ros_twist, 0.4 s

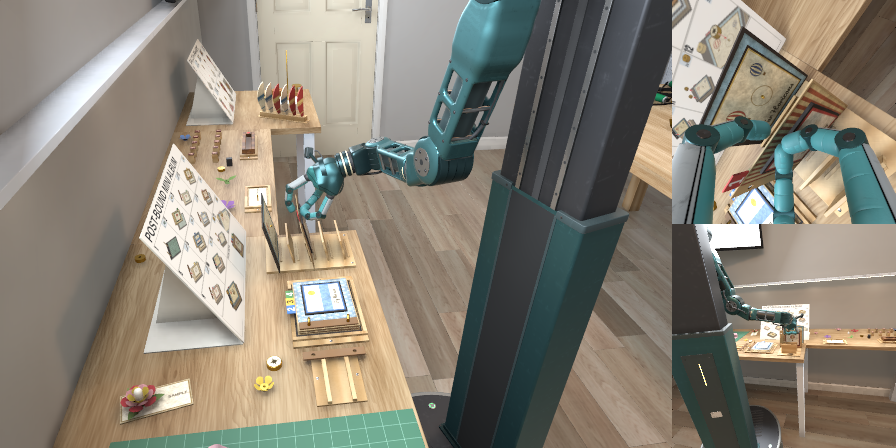R 242 -409 105, 52 -20 -83, -81 20 -56, 9, tips 0 -25 146, 6 3 136, -6 3 136. Base. Camera 607 582 709, -36 -78 -52, -91 42 1

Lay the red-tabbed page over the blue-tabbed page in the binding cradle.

twist: {linear: {x: 0.000, y: 0.001, z: 0.000}, angular: {x: 0.00, y: 0.00, z: 0.00}}
gripper: {position: 0.000}
thumb: {thumb_x: 0.000, thumb_y: 0.055, thumb_z: -0.005}
index: {index_x: 0.000, index_y: 0.000, index_z: 0.000}
middle: {middle_x: 0.000, middle_y: 0.000, middle_z: 0.000}
cmd_vel: {linear: {x: 0.000, y: 0.000}, angular: {z: 0.000}}
